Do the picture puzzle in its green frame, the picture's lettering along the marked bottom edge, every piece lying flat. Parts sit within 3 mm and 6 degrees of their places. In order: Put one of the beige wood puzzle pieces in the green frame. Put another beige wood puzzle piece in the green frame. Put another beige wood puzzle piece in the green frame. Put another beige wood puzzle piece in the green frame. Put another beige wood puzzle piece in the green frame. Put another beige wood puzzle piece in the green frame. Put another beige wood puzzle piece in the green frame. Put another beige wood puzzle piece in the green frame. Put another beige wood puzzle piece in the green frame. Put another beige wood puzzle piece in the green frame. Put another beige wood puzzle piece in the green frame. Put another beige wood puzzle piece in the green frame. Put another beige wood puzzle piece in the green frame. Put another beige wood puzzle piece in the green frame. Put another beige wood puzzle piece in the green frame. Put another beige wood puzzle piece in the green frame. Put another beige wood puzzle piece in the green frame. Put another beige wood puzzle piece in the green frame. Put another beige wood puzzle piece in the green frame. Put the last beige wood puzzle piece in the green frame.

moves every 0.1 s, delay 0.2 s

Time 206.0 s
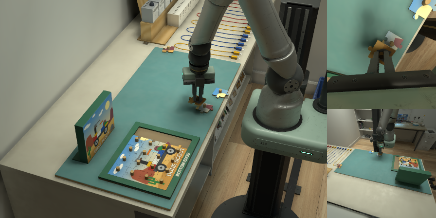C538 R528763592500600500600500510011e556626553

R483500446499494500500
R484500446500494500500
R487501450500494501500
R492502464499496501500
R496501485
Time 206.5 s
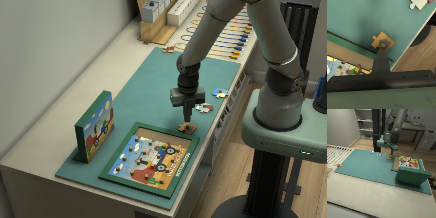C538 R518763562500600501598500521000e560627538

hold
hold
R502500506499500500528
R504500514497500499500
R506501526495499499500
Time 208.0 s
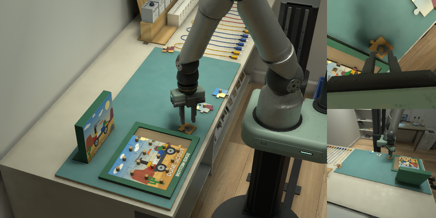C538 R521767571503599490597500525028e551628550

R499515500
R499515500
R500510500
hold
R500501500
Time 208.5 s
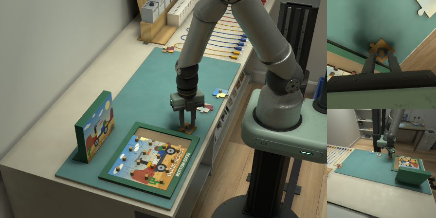C538 R521772571503599490597500525028e545632551

hold
hold
R500500500500500500472
hold
hold
hold
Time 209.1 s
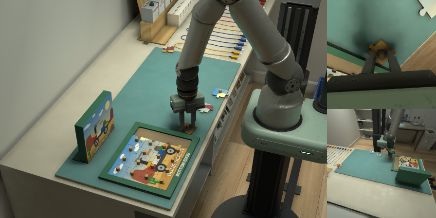C538 R521773571503599490597500525011e545632551

R500498500
R500492500
R500486499
R499481495500499500500
R497480489500497500500
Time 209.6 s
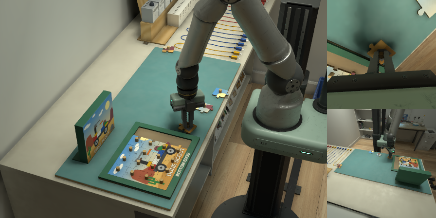C538 R521770571502599490597500525011e549630550

R495484479500493500500
R492491470500490500500
R491497466500489500500
R492502467500490500500
R494507475500493500500
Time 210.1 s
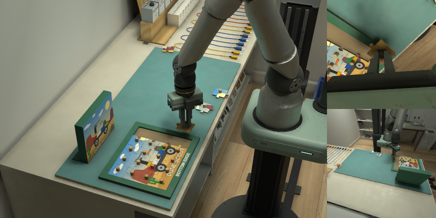C538 R518763558504599491592500539011e557627544

R496511485500495500500
R499513494
R500512499
R500507500
R500502500
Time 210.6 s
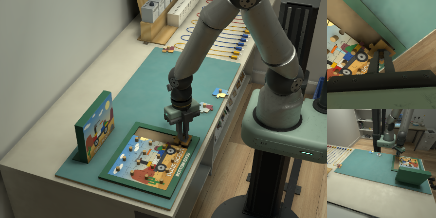C538 R516768550505599491589500546011e552630539

hold
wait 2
R500501500
R500503500
R500504500500499500500
R500504500
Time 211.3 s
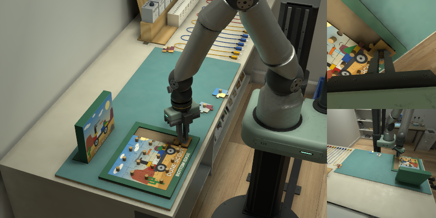C538 R516769550505599491589500546011e551630540

R500504500
R500504500
R500503500
hold
hold
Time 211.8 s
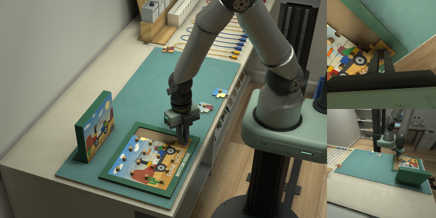C538 R516772550505599491588500547011e549632540

R500500500500500500517
hold
hold
hold
R500496500
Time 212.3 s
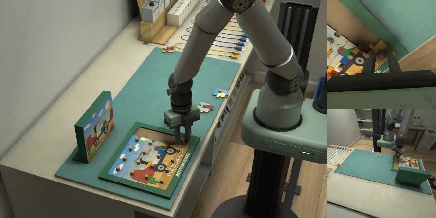C538 R516772550505599491588500547028e549632540

R500489500
R500485504
R500485510
R498488523500501500500
R497492537501502500500
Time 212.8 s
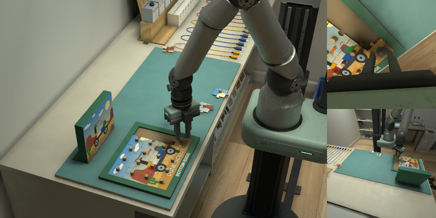C538 R516766552505599491588500547028e554629541

R496496549501503500500
R496498558501503501500
R496500564501502501500
R497500565501502500500
R496500564502503500500
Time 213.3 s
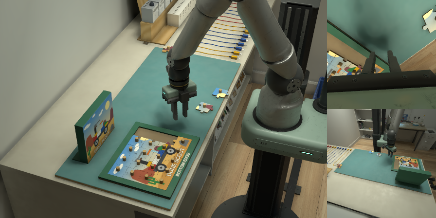C538 R514763581503600492590500543028e549629552

R496500563502503500500
R496500564502503501500
R496501564501503501500
R496501564501503501500
R496500563502502500500
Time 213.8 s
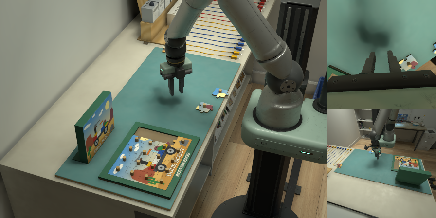C538 R511763617502600494593500538028e538636569

R496499563502502500500
R496500564502503501500
R496501564501503501500
R496500564501503501500
R496500564502503501500
